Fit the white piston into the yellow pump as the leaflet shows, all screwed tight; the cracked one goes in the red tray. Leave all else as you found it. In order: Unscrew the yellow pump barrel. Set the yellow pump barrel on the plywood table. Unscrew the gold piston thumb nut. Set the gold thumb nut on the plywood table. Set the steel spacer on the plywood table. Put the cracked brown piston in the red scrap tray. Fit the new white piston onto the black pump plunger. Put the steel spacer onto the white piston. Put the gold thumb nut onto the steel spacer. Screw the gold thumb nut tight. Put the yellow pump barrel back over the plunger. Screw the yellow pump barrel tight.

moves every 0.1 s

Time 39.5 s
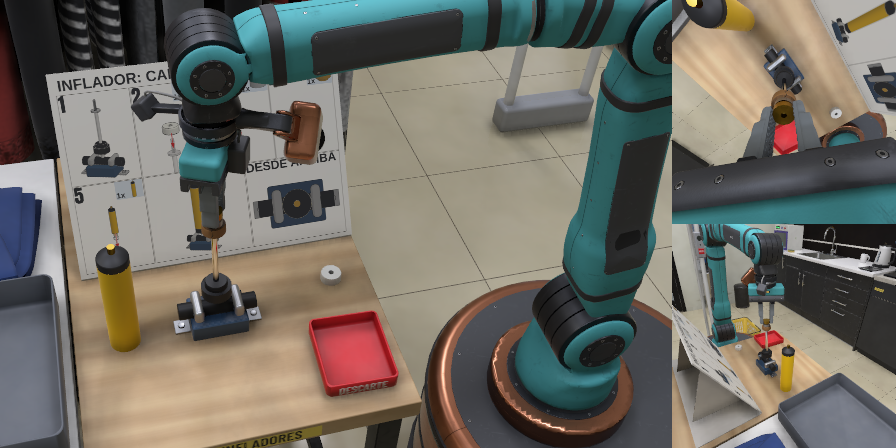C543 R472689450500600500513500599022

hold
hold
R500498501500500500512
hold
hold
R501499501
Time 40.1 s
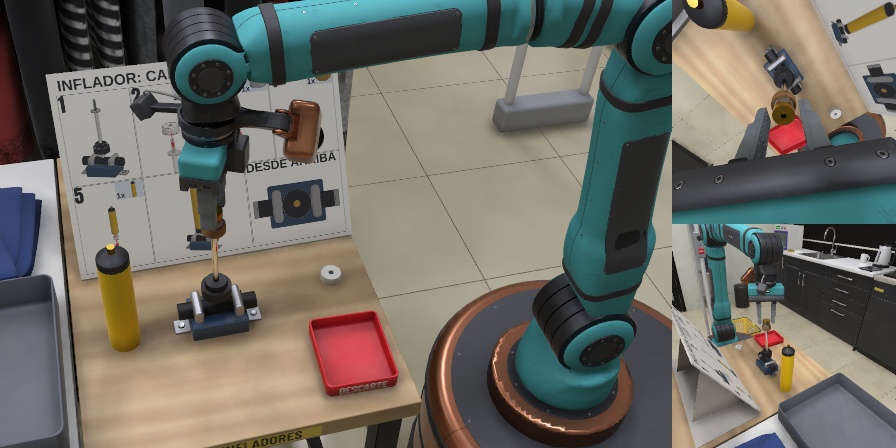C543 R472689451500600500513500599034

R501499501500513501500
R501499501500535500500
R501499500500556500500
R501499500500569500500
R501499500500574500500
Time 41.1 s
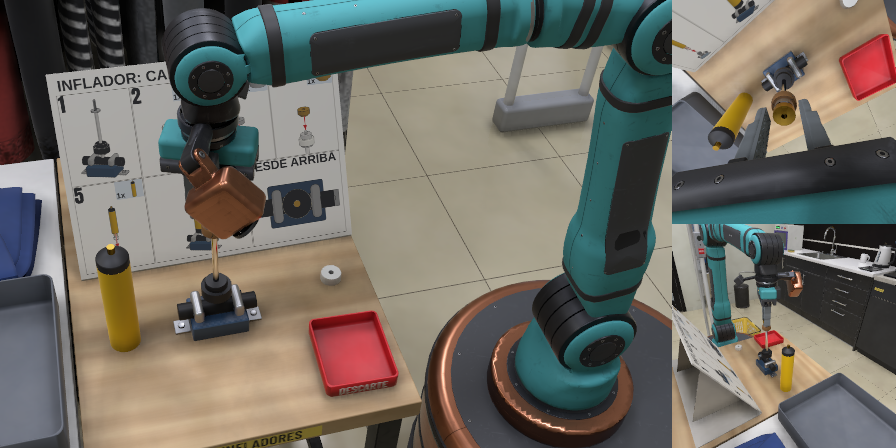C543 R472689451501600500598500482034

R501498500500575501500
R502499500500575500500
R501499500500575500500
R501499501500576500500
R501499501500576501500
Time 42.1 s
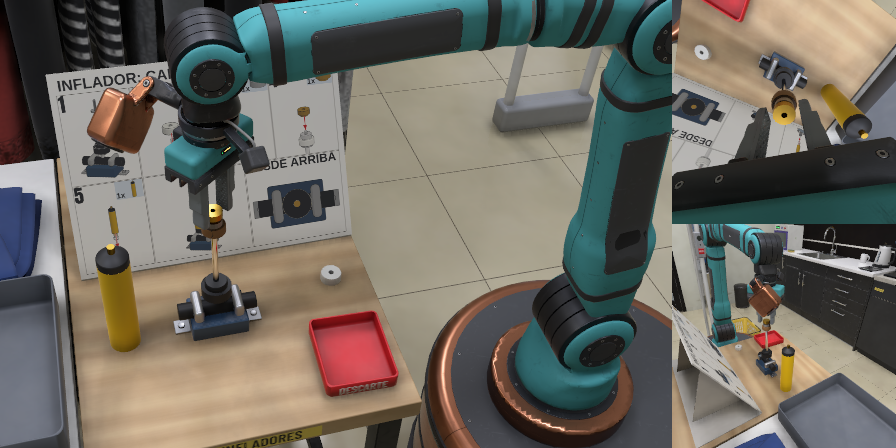C543 R472689450500600500436500423034

R501499501500576500500
R501498501500576500500
R501498500500576500500
R501499500500575499500
R501499500500575499500
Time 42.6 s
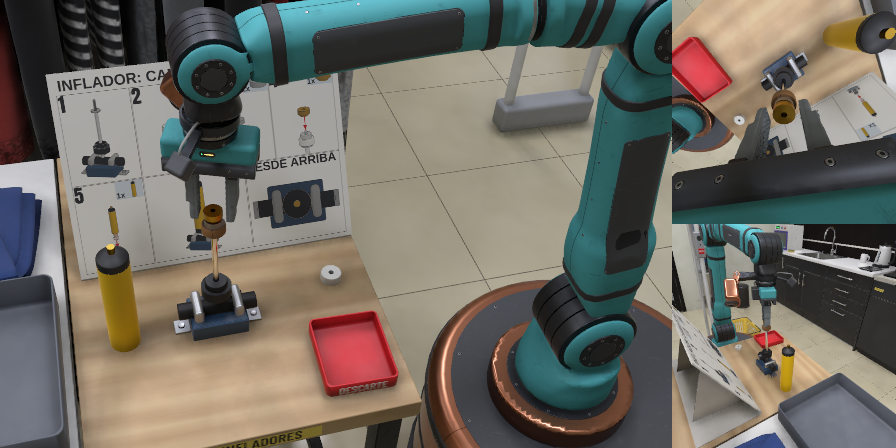C543 R472689451499600500401500517034

R501499500500575499500
R501499501500566499500
R501499501500548500500
R501499501500528500500
hold
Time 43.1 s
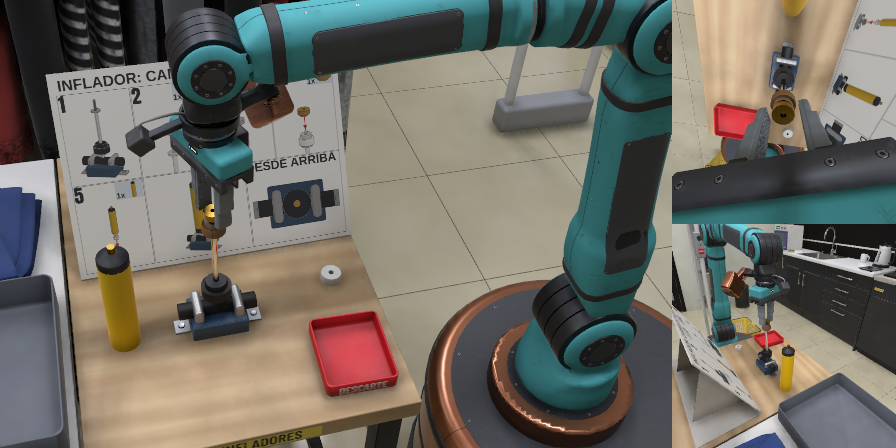C543 R472689451500600500438500578034

hold
hold
R501499500500500500466
hold
hold
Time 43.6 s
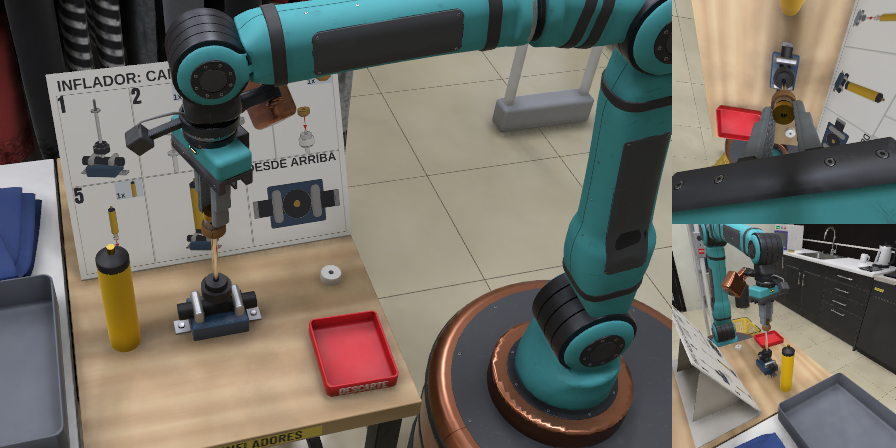C543 R472689450500600500439500580022

hold
R501498501500488500500
R501498501500467500500
R501498501500447500500
R501498501500435500500
R501498500500430500500
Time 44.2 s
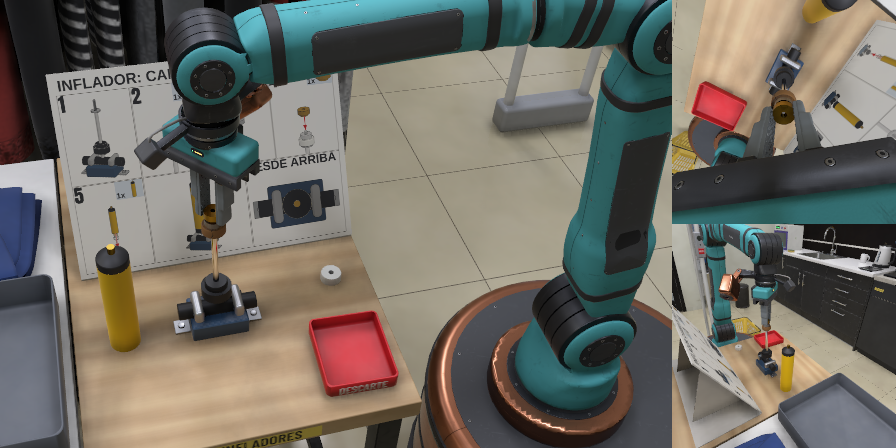C543 R472689451500600500411500545022

R501498500500429500500
R501498500500429500500
R501498500500429500500
R501498500500429500500
R501498501500429500500
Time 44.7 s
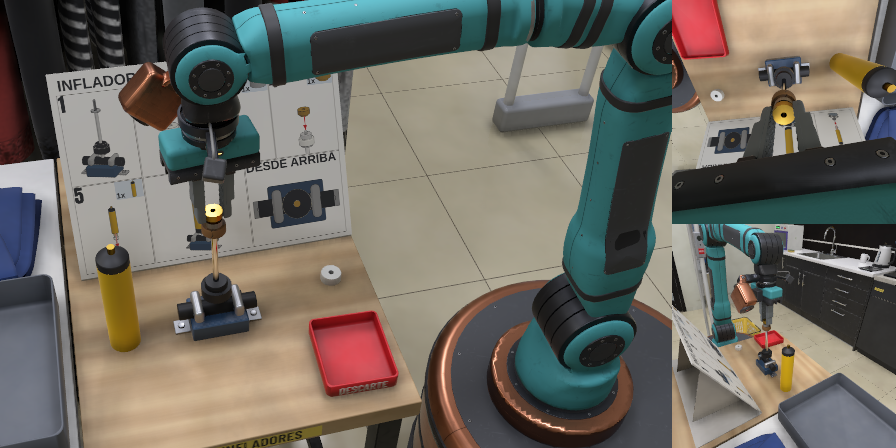C543 R472689451500600500413500451022

R502498501500429501500
R502498501500429501500
R502498501500429500500
R502498501500429500500
R502498501500429500500
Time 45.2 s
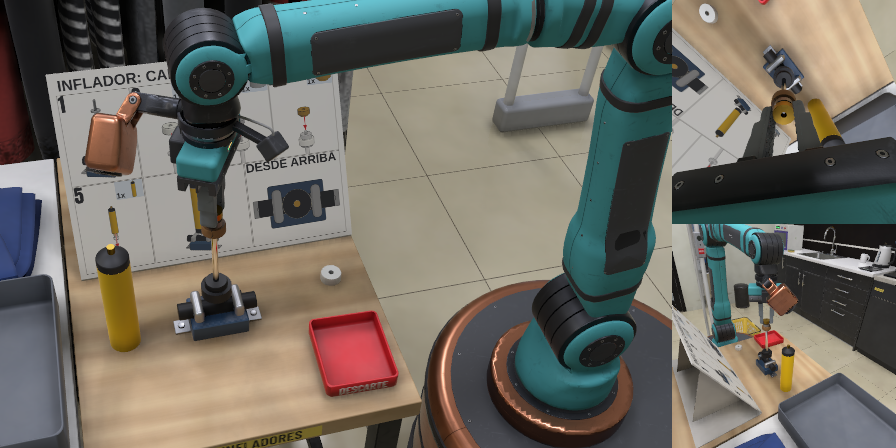C543 R472689450500600500492500400022

R502498501500428500500
R502498501500428500500
R502498501500429500500
R502498501500429500500
R502498501500429500500
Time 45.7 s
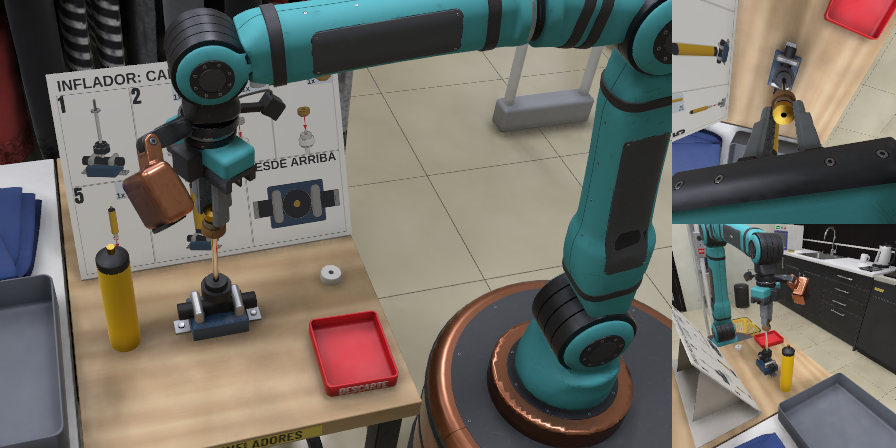C543 R472689450500600500579500438022

R502498502500429500500
R502498502500429500500
R501498502500429500500
R501498502501429500500
R501498502501429500500
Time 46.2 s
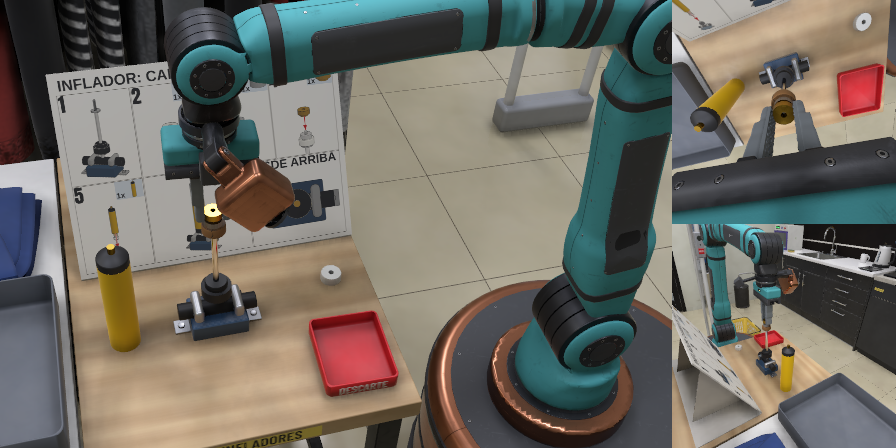C543 R472689450500600500595500531022

R501498502501429500500
R501498502501429501500
R501498502500429501500
R501498502500440501500
R501498501500461500500
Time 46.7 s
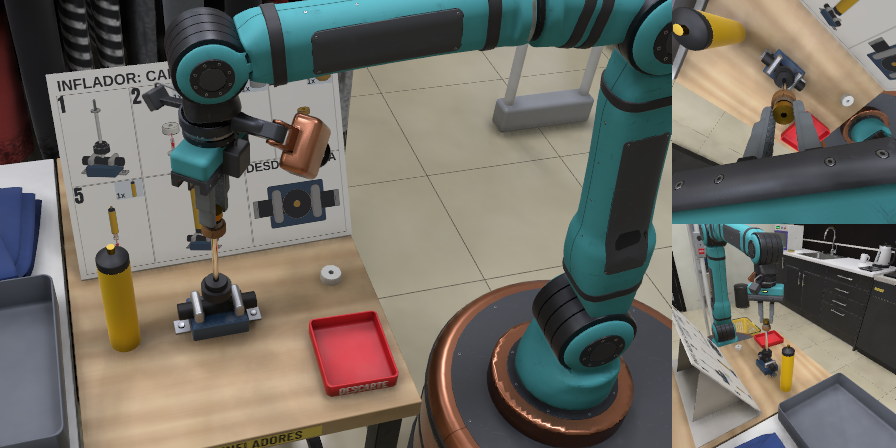C543 R472689450500600500529500596022

hold
hold
hold
hold
R501498501500500500512
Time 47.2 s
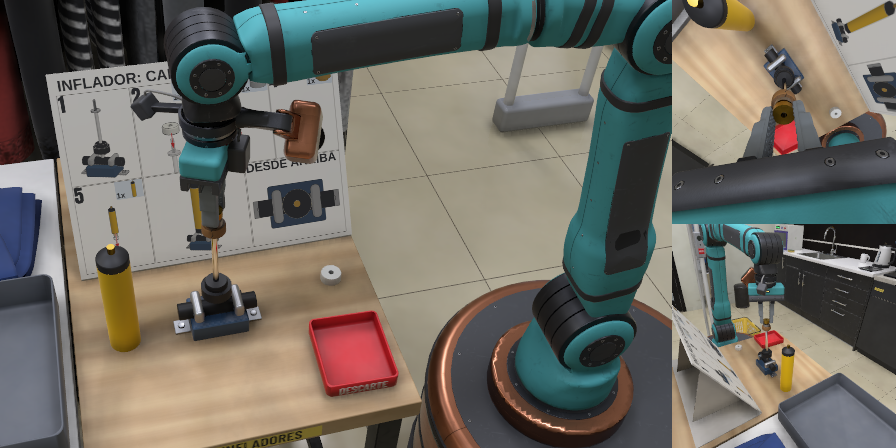C543 R472689450500600500513500599022

hold
hold
hold
R500499501500504500500
R501499501500523500500
R501499501500545500500
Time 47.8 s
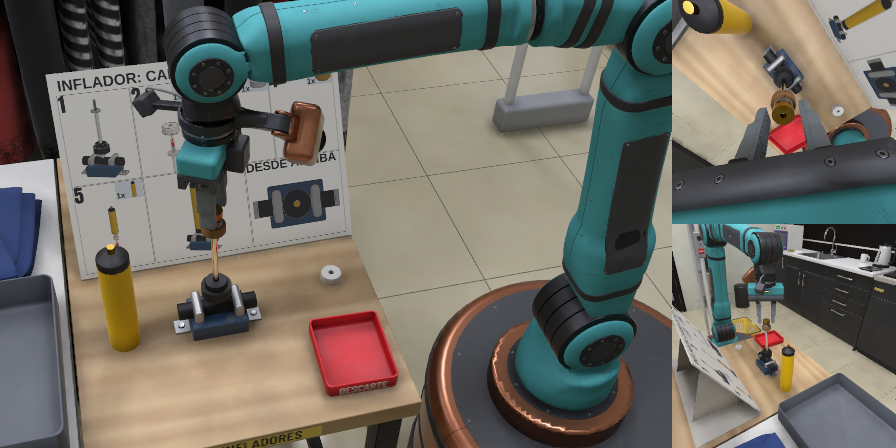C543 R472689451500600500524500597034

R501499500500564500500
R501499500500572500500
R501499500500575500500
R501499501500576500500
R501498501500576500500
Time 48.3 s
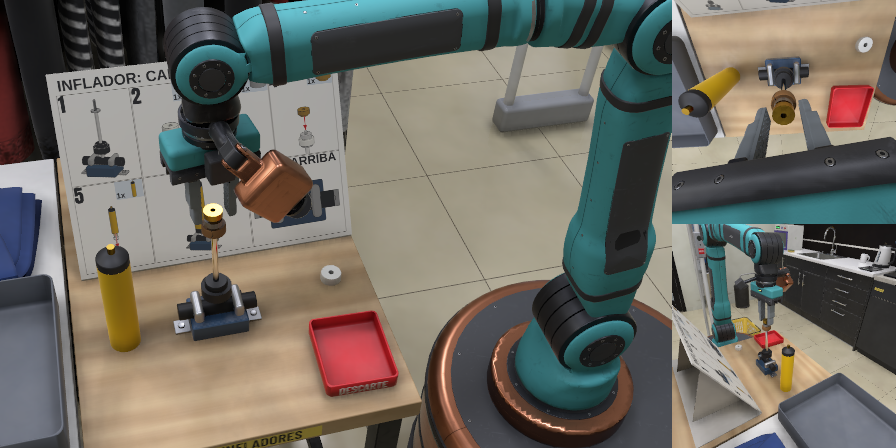C543 R472689450500600500594500534034

R501498501500576500500
R501498501500576500500
R501499500500576501500
R501499500500575501500
R501499500500575501500
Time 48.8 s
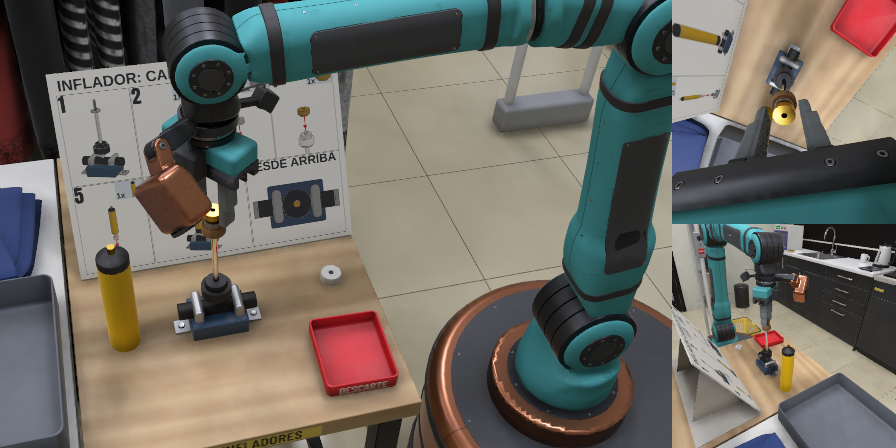C543 R472689450500600500576500435034

R501499501500575501500
R501499501500576501500
R501499501500576500500
R501499500500576500500
R501499500500575500500
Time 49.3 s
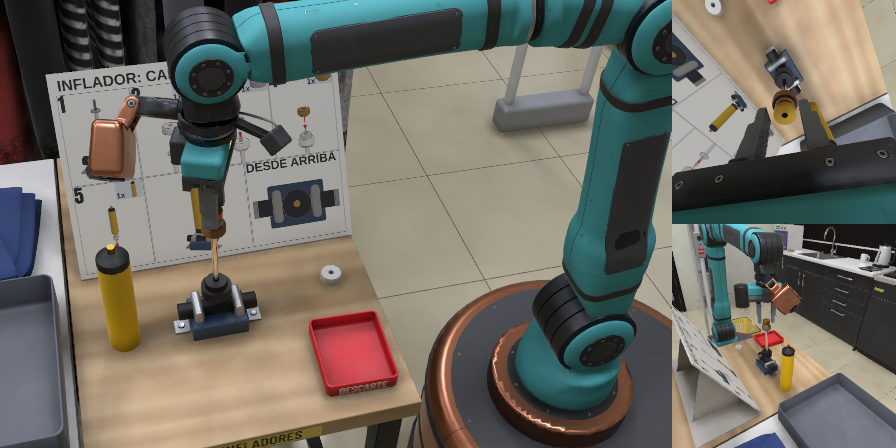C543 R472689451501600500482500402034

R501499500500575500500
R501498500500575501500
R501498501500576500500
R501498501500576500500
R501499501500576500500
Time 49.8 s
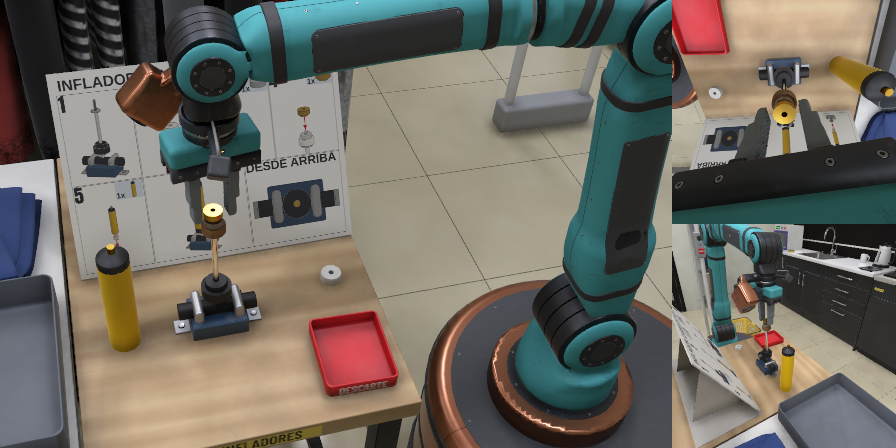C543 R472689451500600499406500465034

R501499500500576500500
R501499500500575500500
R501499500500575499500
R501499500500572499500
R501499501500557499500
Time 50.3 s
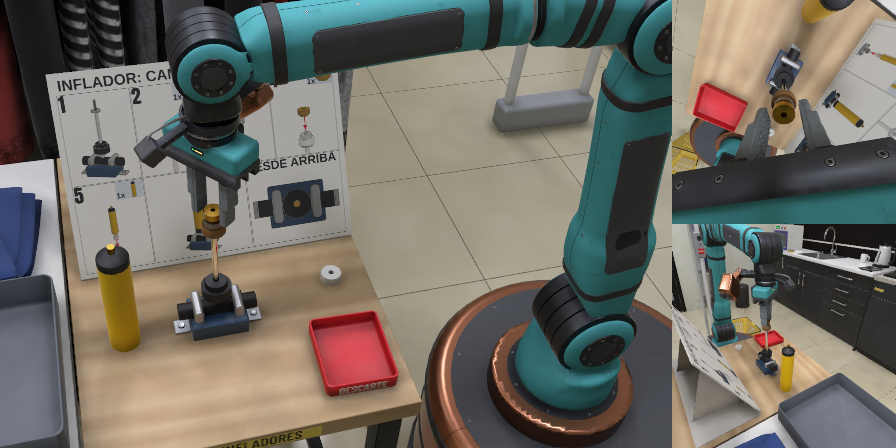C543 R472689450500600500422500562034

R501499501500538499500
R501498501500519500500
hold
hold
R501499500500500500466
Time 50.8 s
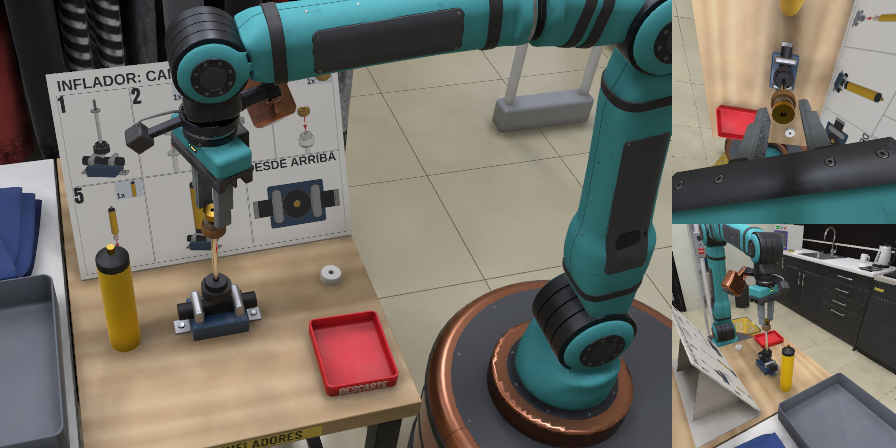C543 R472689451500600500439500579031

hold
hold
hold
R501499501500496500500
R501499501500478500500
R501499501500457500500
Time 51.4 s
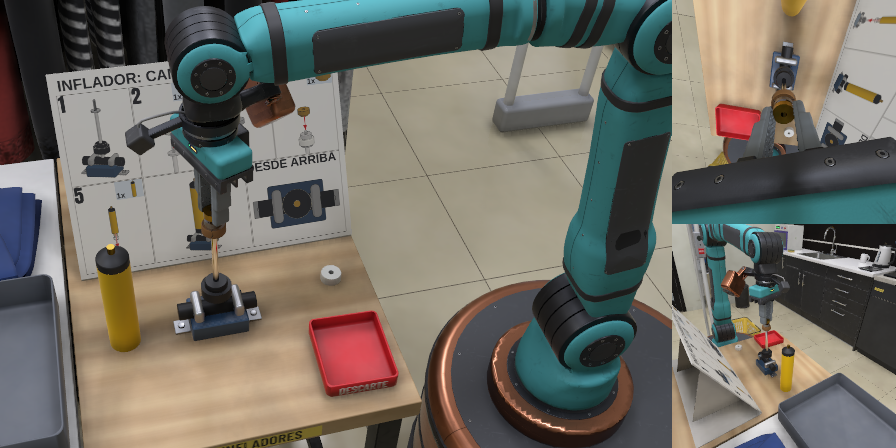C543 R472689451500600500435500576022

R501499501500440500500
R501499500500432500500
R501499500500430500500
R501499500500429500500
R501499500500429500500
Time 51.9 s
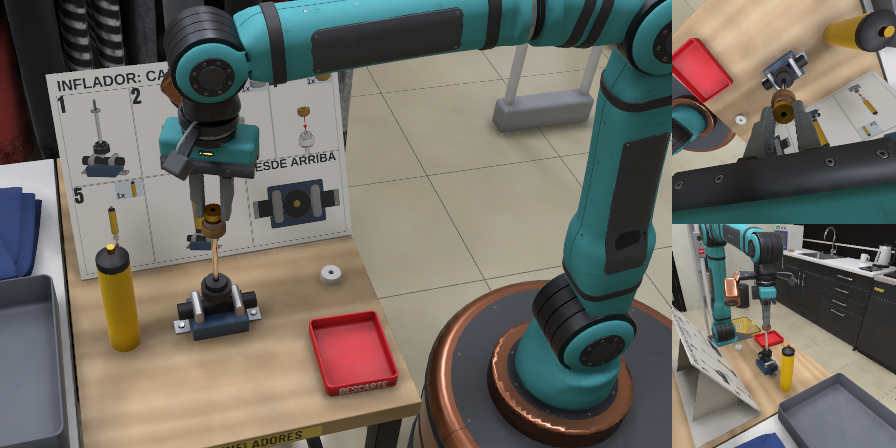C543 R472689451500600500400500498022

R501499500500429500500
R501499501500429500500
R501499501500429500500
R502499501500428501500
R502499501500428501500
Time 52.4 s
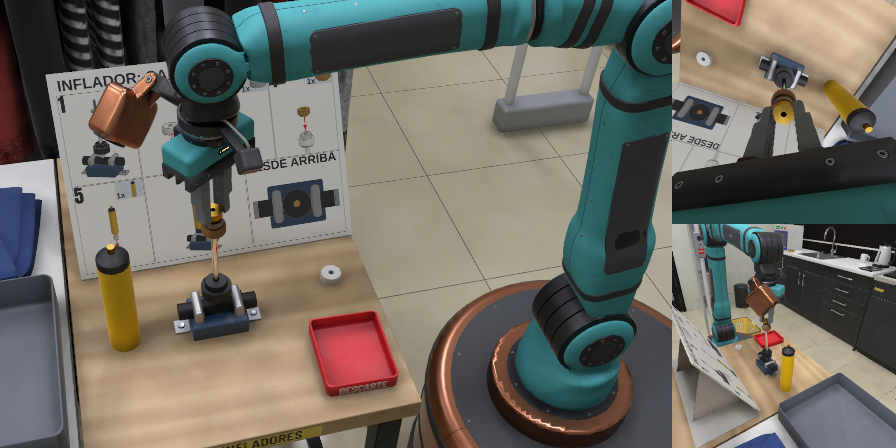C543 R472689450500600500446500416022

R502499501500428500500
R502499501500429500500
R502499501500429500500
R502499501500429500500
R502499501500429500500
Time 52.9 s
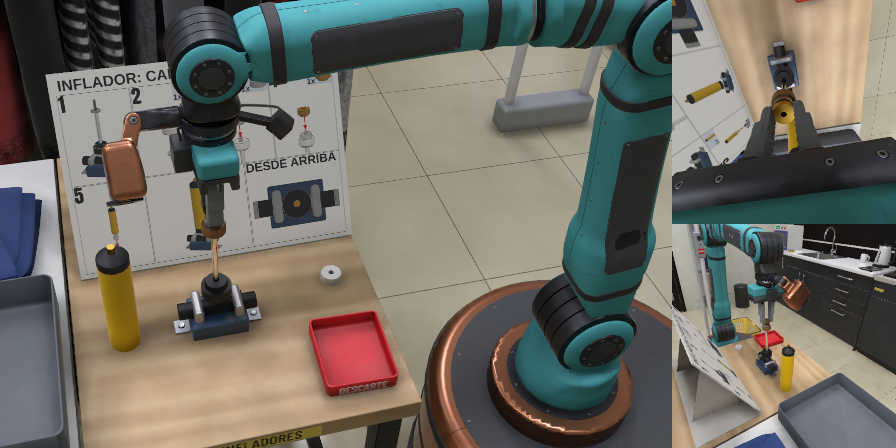C543 R472689450500600500540500408022

R502499501500429500500
R502499501500429500500
R502499502500429500500
R502499502500429500500
R502499502501429500500
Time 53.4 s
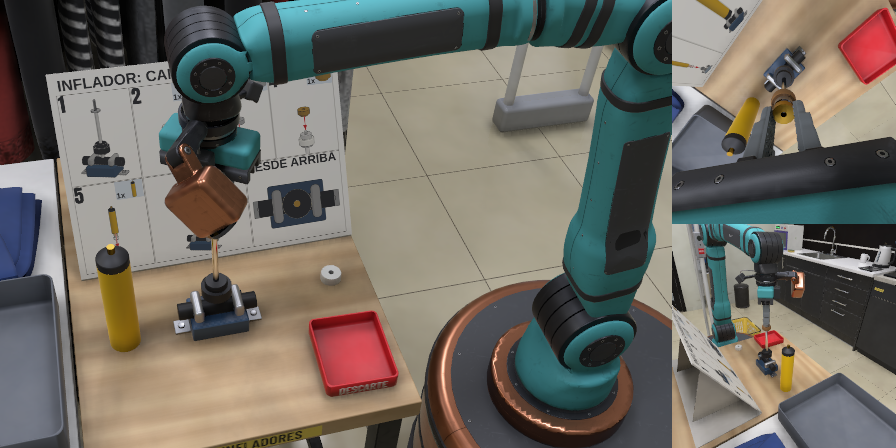C543 R472689450500600499598500483022

R501499502501429500500
R501499502501429500500
R501499502501429500500
R501499502501429500500
R501499502501429500500
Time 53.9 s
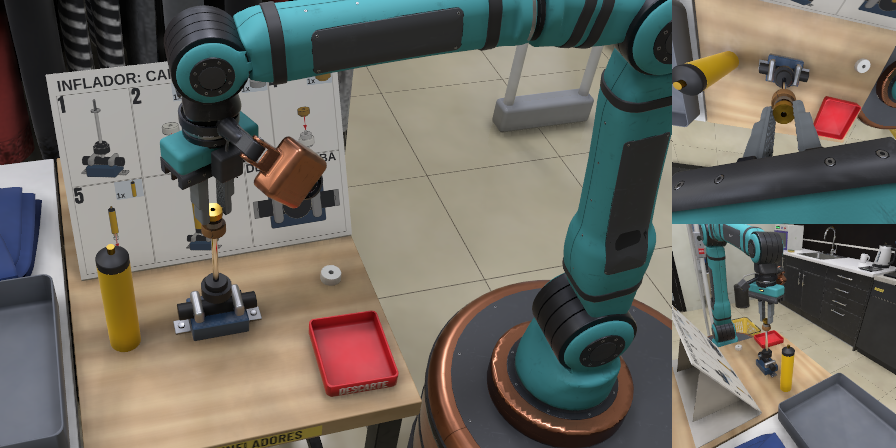C543 R472689450500600500569500572022

R501499502500432501500
R501499501500450501500
hold
hold
hold
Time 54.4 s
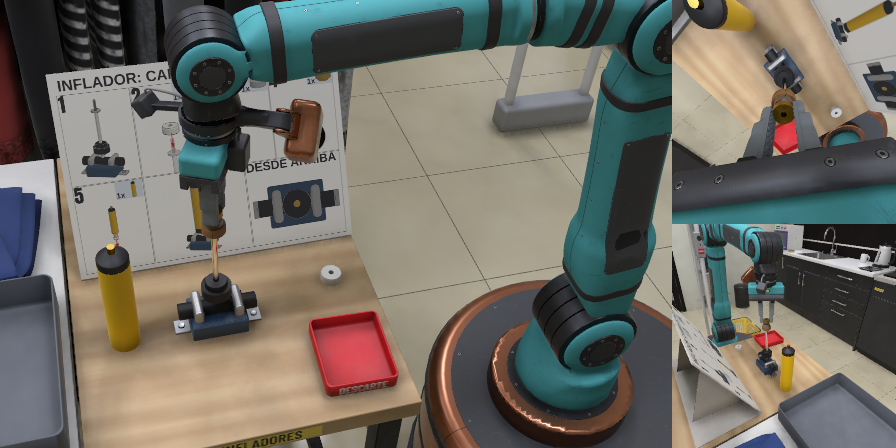C543 R472689450500600500514500599022

hold
hold
R501499501500500500512
hold
hold
hold
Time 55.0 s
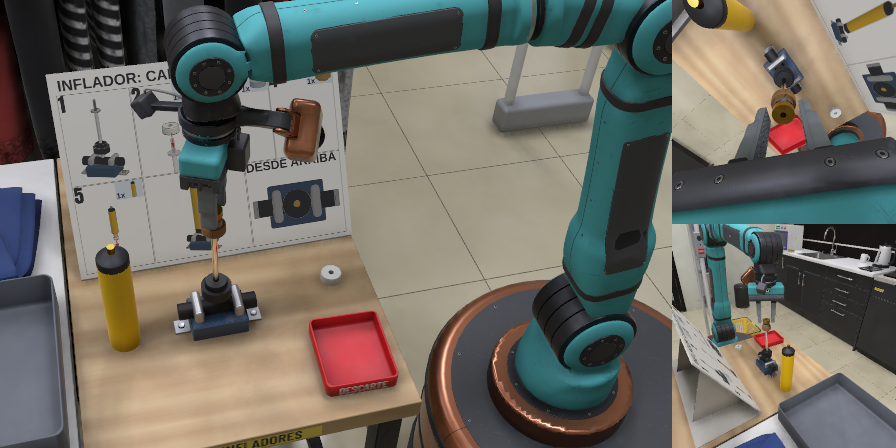C543 R472689450500600500513500599034

R501498501500512501500
R501498501500534500500
R501499501500556500500
R501499500500569500500
R500499500500574500500
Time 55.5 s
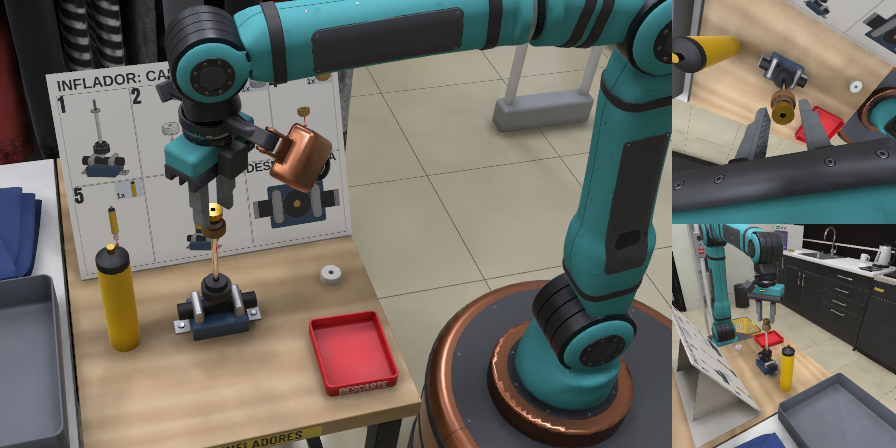C543 R472689451500600500565500576034

R501499500500575500500
R501499501500576500500
R501499501500576500500
R501499501499576500500
R501499501499576501500
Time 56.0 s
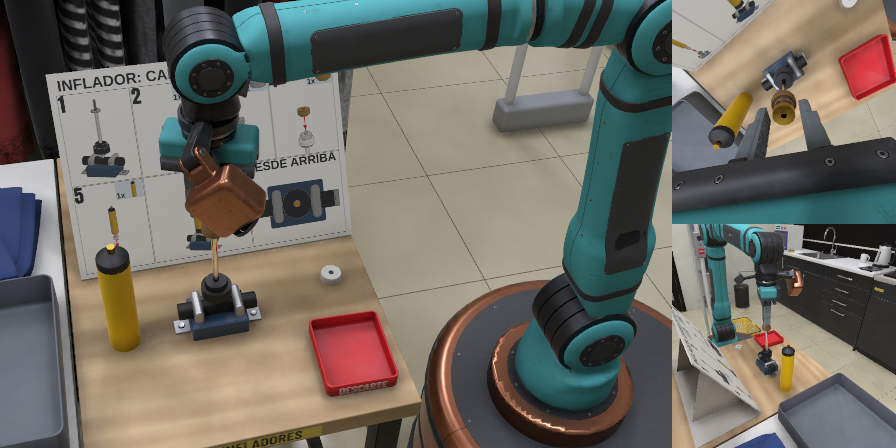C543 R472689451500600500598500482034

R501499501499576501500
R501499500500576500500
R501499500500575500500
R501499500500575500500
R501499500500575500500
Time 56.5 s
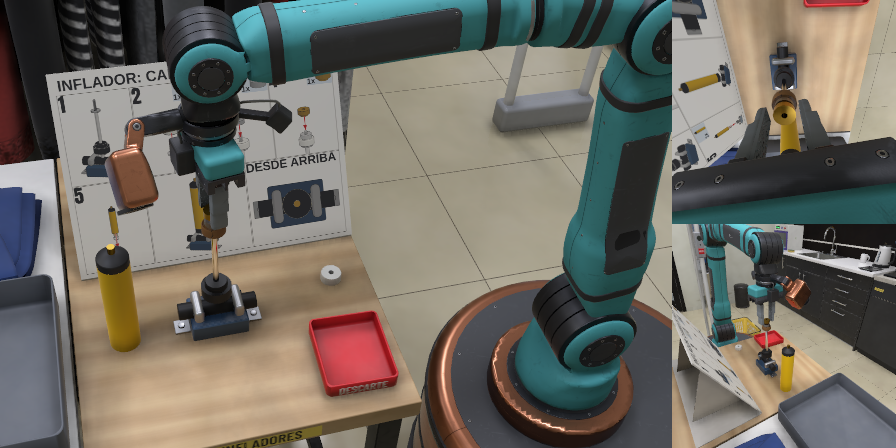C543 R472689451500600500534500406034

R501498501500576500500
R501499501500576500500
R501499501501576500500
R501499500501575500500
R501499500501575500500
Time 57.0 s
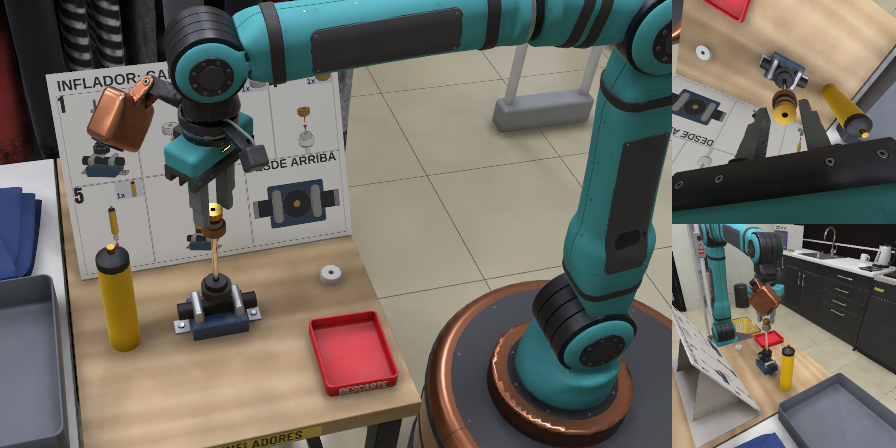C543 R472689451500600500436500423034

R501499500500575500500
R501499500500576500500
R501498501500576500500
R501499501500576500500
R501499501500575500500
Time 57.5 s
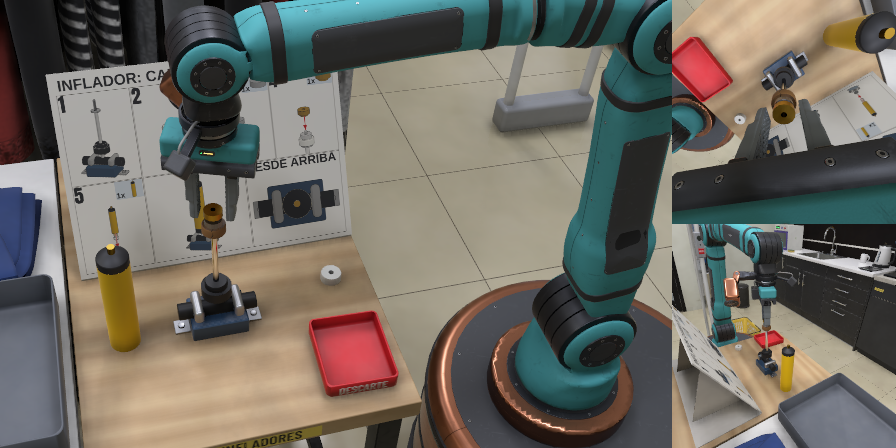C543 R472689451500600500401500517034

R501499500500575500500
R501499500500565499500
R501499500500547499500
R501499500500528499500
hold
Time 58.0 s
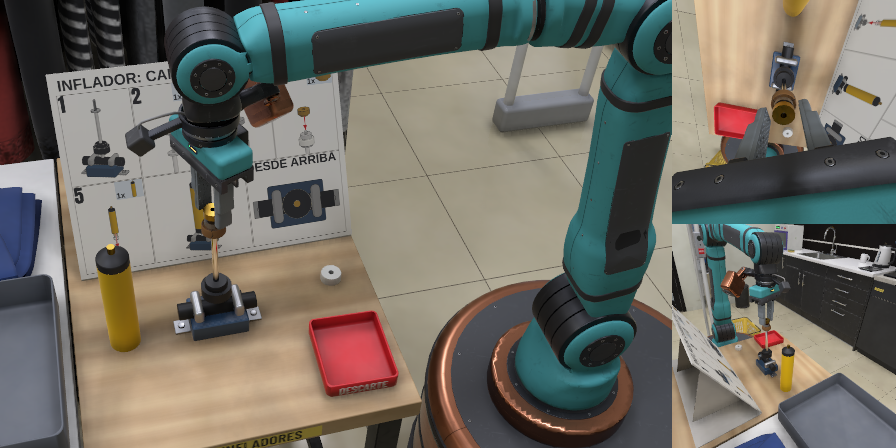C543 R472689450500600500438500578034

hold
hold
R501498501500500500466
hold
hold
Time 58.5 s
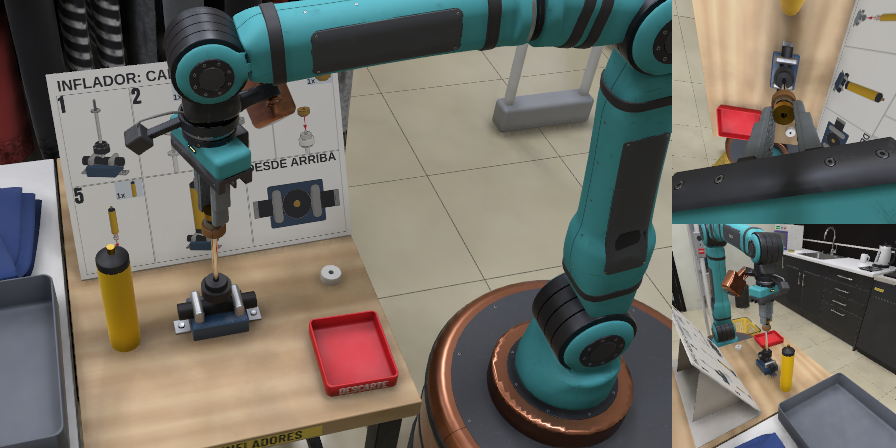C543 R472689450500600500439500579022

hold
R501499501500488500500
R501498501500467500500
R501498501500447500500
R501498501500435501500
R501498501500431501500
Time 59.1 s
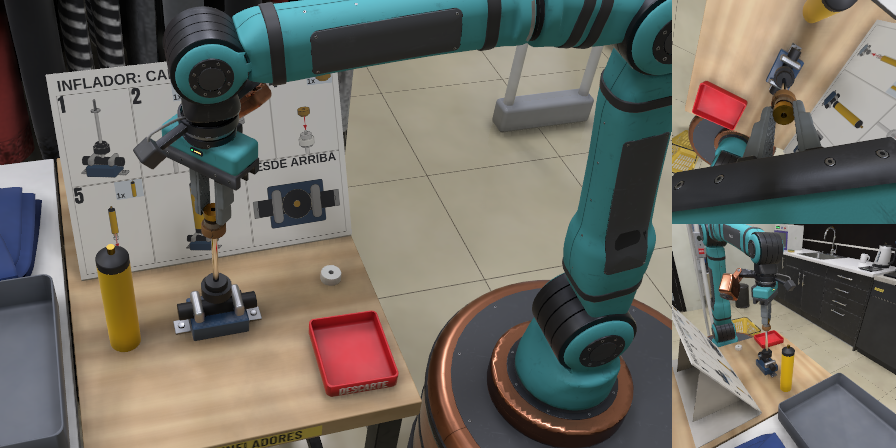C543 R472689450500600500411500545022

R501498501500429501500
R501498501500429501500
R501498501500429501500
R501498501500429500500
R501498501500429500500
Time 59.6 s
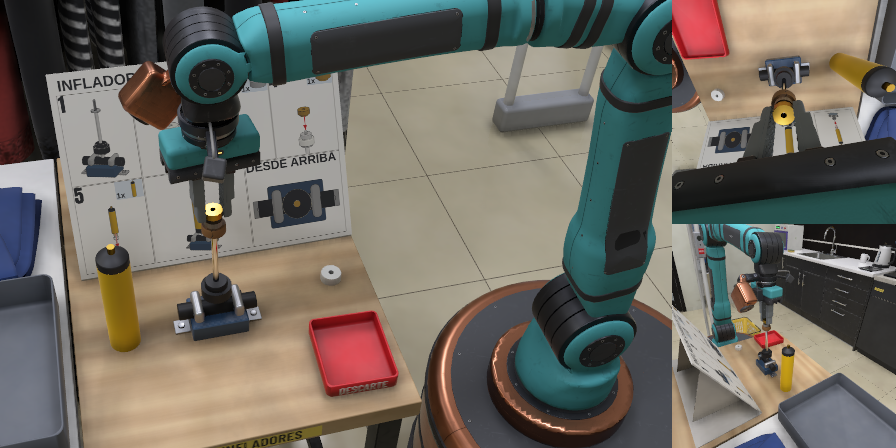C543 R472689450500600500413500451022

R501498501500428500500
R502498501500429501500
R502498501500429500500
R502498501499429500500
R502498501500429500500
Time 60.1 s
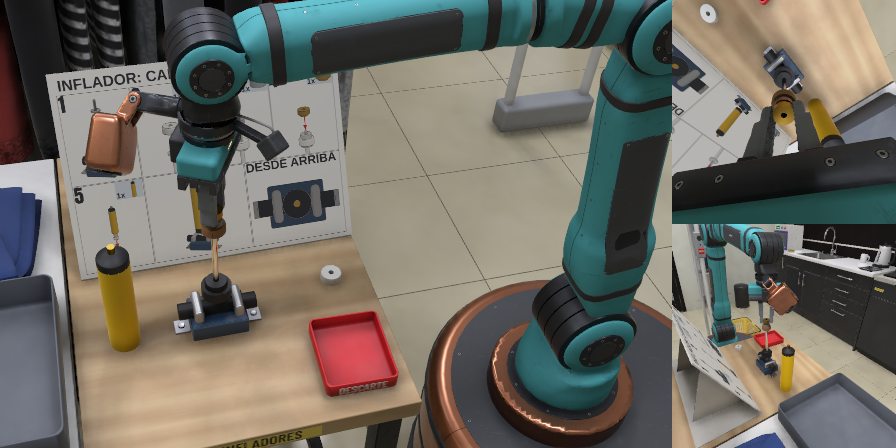C543 R472689450500600500492500400022

R502498501500428500500
R502498501500429500500
R502498501500429500500
R502498501500429500500
R502498501500429500500
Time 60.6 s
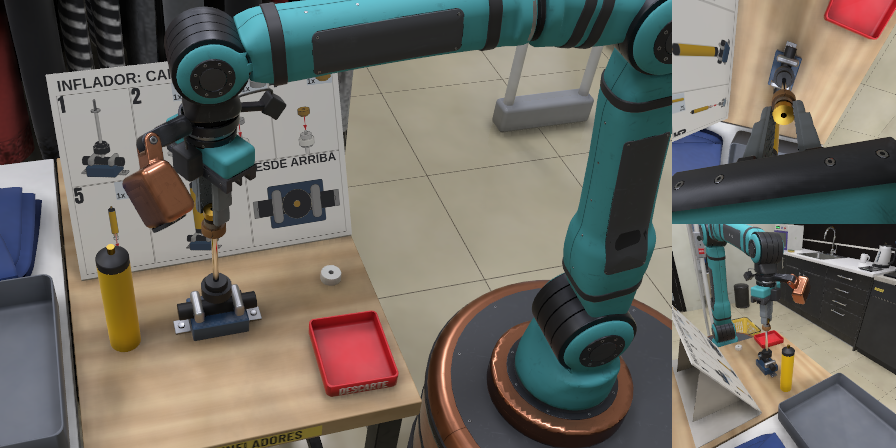C543 R472689450500600500578500438022

R501498501500429500500
R501498502500429500500
R501498502500428500500
R501498502500428500500
R501498501501429500500
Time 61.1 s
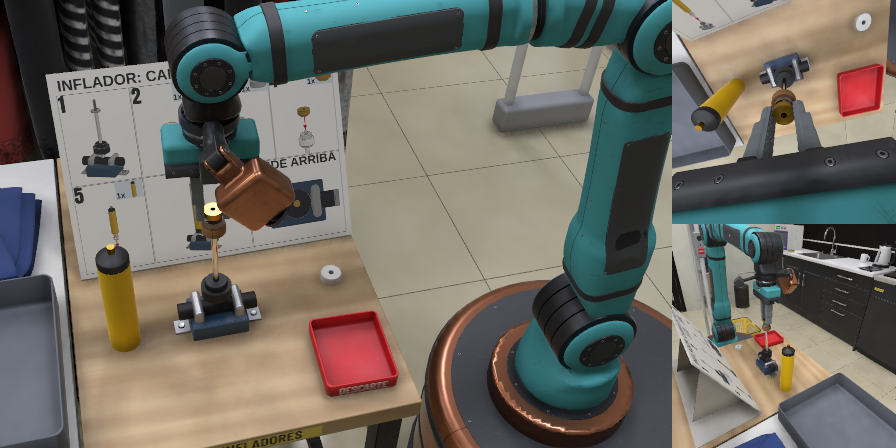C543 R472689450500600500595500531022

R501498501501429500500
R501498501501429500500
R501498501500429500500
R501498501500441500500
R501498501500461501500
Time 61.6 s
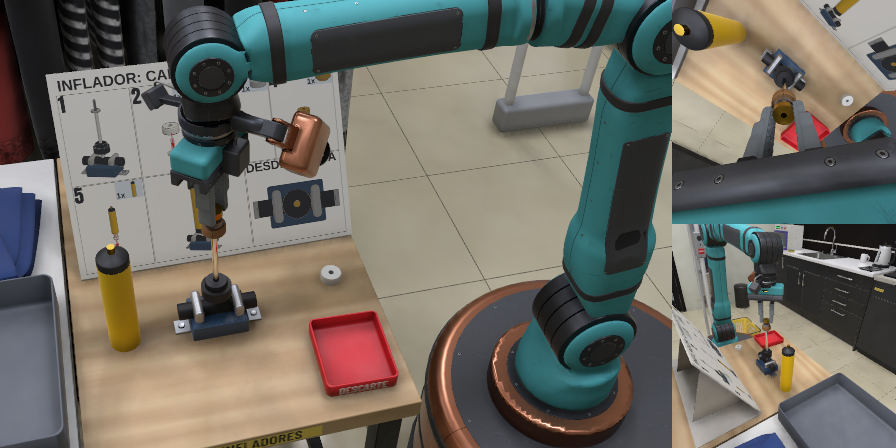C543 R472689450500600500529500596022

hold
hold
hold
hold
R501498501500500500512
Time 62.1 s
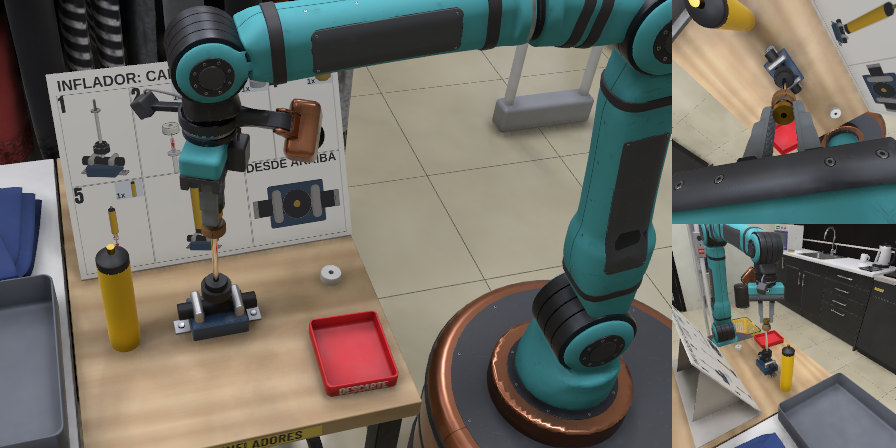C543 R472689450500600500513500599022

hold
hold
hold
R501499501500504500500
R501499501500523500500
R501499501500546500500
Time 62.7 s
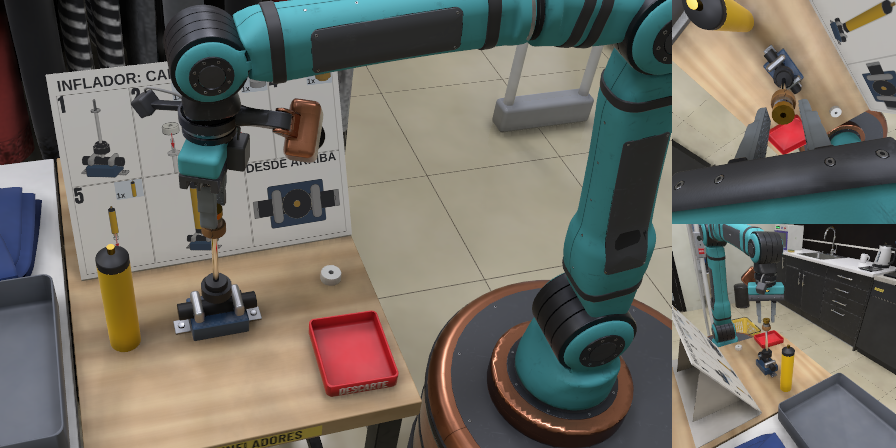C543 R472688451500600500518500598034

R501499500500564500500
R501499500500573500500
R501499500500575500500
R501499501500576500500
R501499501500576500500
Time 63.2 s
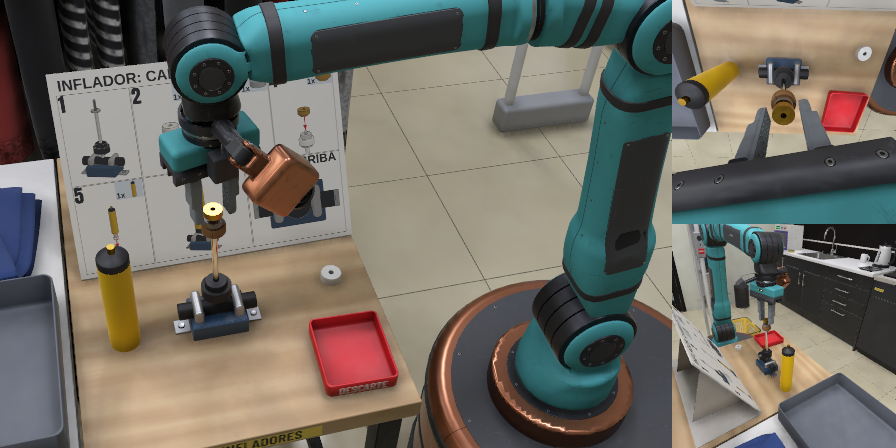C543 R472689450500600500590500543034

R501498501500576500500
R501498500500575501500
R501498500500575501500
R501499500500575501500
R501499501499576501500
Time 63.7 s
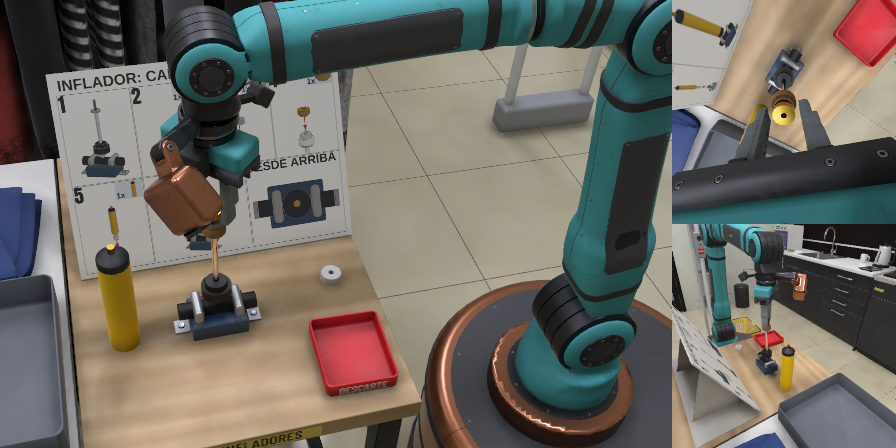C543 R472688450500600500583500444034

R501499501499576500500
R501499501500576500500
R501499500500575500500
R501499500500575500500
R501499500500575501500
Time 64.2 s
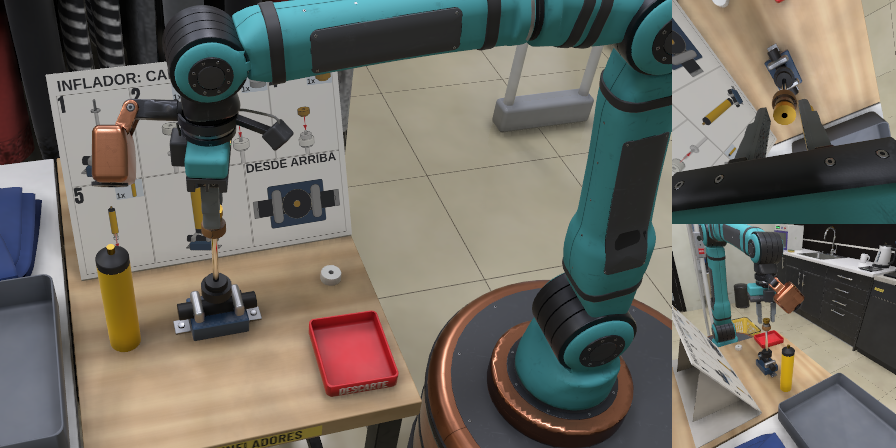C543 R472689450500600500493500400034

R501498501500576500500
R501498501501576500500
R501498501500576500500
R501499500500575500500
R501499500500575500500
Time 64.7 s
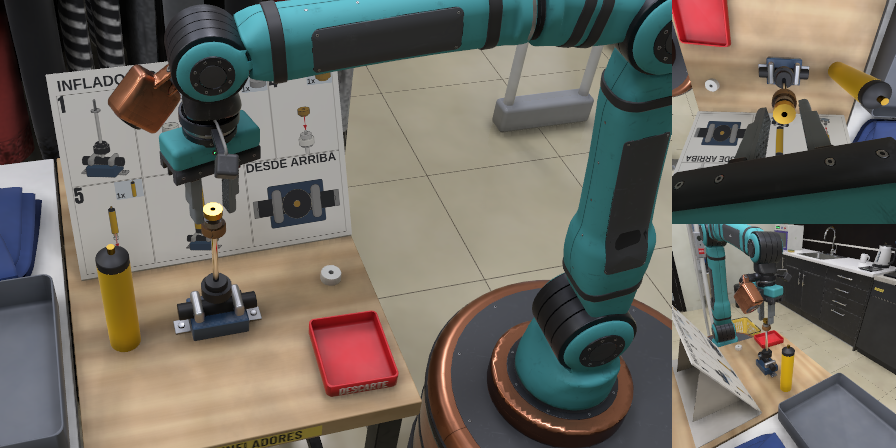C543 R472688451500600500410499456034

R501499500500575499500
R501499500500576499500
R501499500500576499500
R501499501500573500500
R501499501500557500500
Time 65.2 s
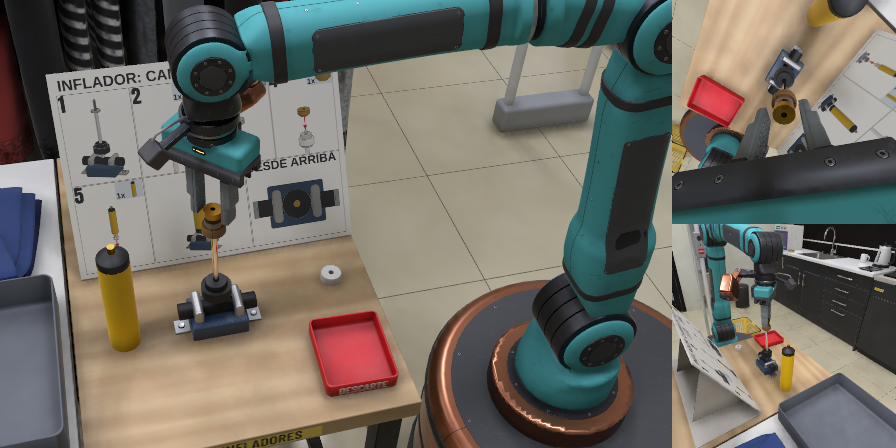C543 R472689450500600500416500555034

R501499501500537500500
R501498500500519499500
hold
hold
R501499501500500500466
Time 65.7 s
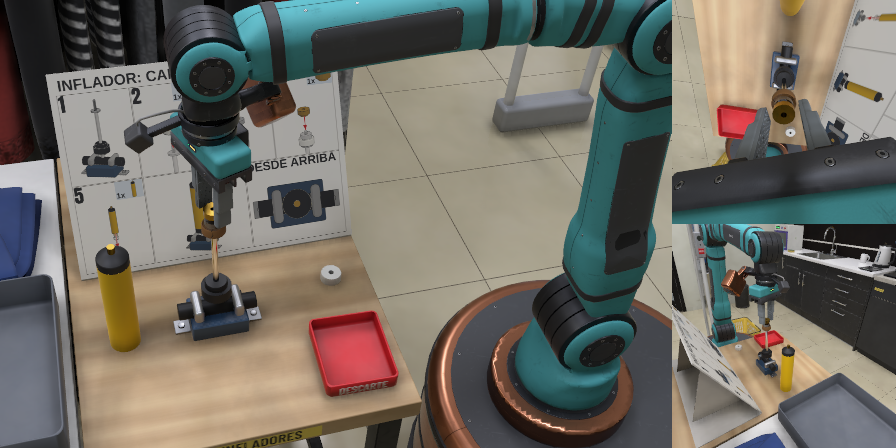C543 R472688450500600500439500580034

hold
hold
hold
R501499501500496500500
R501499501500478500500
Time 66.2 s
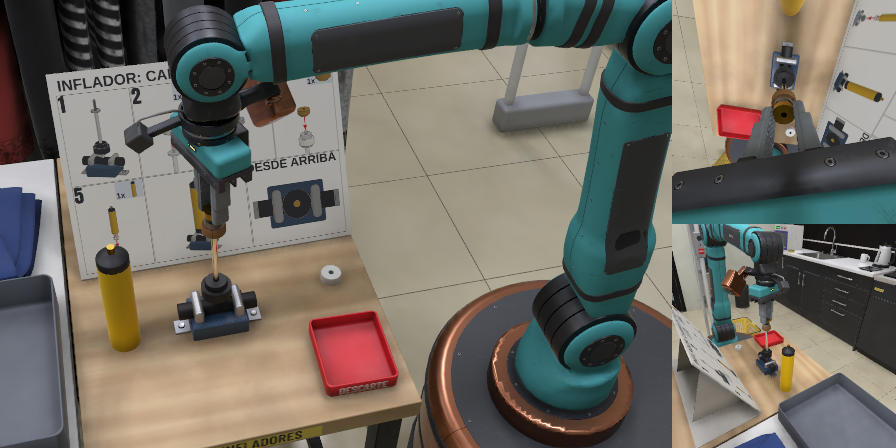C543 R472688450500600500439500579022

R501499501500458500500
R501499501500441500500
R501499501500434501500
R501499501500432501500
R501499501500431501500
